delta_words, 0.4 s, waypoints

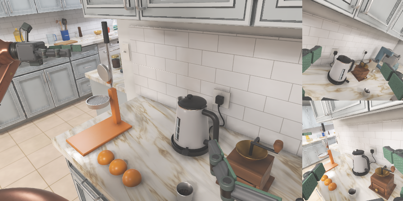R 150 198 244, -6 7 100, 99 -10 7, 136. L -277 170 746, 99 7 7, 8 -13 -99, 138. Camera 1545, -3 46 89, 100 7 0

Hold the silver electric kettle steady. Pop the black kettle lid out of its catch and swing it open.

R right 5 down 35 away 51 tipnear 4 cw 3 tipleft 1 close 54 L right 49 down 20 away 5 tipaway 1 cw 1 tipleft 5 close 51
